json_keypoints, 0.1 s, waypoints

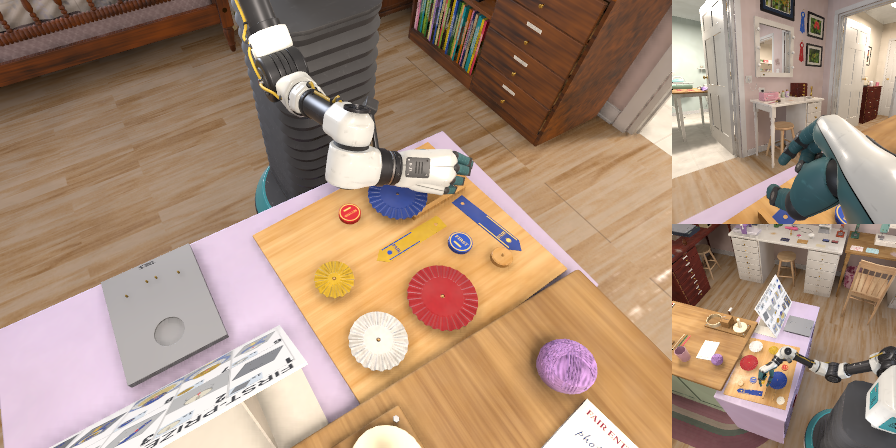R 607 2 114, -7 78 -63, 75 45 48, 14, tips 15 27 124, 15 67 125, 6 44 74, -10 40 66, -21 39 59. Base. Camera 946 -437 693, -49 26 -84, 49 87 -2
{"arm": {"points": [614.8, -91.3, 188.9, 594.0, -5.8, 105.6, 619.4, 9.4, 121.6], "thumb": [14.8, 26.5, 124.4], "index": [15.3, 66.7, 125.3], "middle": [6.2, 43.7, 74.5], "ring": [-10.0, 40.2, 65.8], "little": [-21.3, 39.0, 59.4]}, "base": [0.0, 0.0, 0.000]}

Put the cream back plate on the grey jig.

{"arm": {"points": [597.7, -78.3, 185.5, 551.9, -5.4, 100.4, 576.4, 14.2, 110.3], "thumb": [15.2, 27.0, 124.0], "index": [15.0, 67.2, 124.9], "middle": [6.1, 43.6, 73.8], "little": [-21.4, 39.1, 60.0]}, "base": [0.0, -0.1, 0.000]}
